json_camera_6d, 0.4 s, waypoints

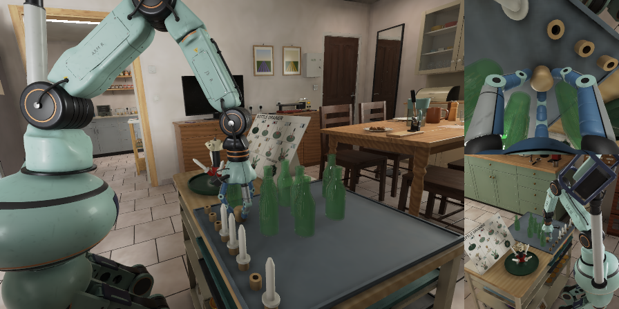R 24 157 641, 5 97 24, -34 -21 92, 36, tips 0 -26 147, 23 13 147, -22 13 147. Base. Camera 344, -6 -97 -23
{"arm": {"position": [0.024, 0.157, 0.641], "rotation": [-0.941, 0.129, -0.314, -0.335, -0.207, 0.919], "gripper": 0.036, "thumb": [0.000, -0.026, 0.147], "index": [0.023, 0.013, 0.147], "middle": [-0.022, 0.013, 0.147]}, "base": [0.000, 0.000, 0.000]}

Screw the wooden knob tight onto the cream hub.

{"arm": {"position": [0.024, 0.155, 0.640], "rotation": [-0.941, 0.129, -0.314, -0.335, -0.207, 0.919], "gripper": 0.019, "thumb": [0.000, -0.015, 0.142], "index": [0.009, 0.005, 0.140], "middle": [-0.008, 0.004, 0.140]}, "base": [0.000, 0.000, 0.000]}
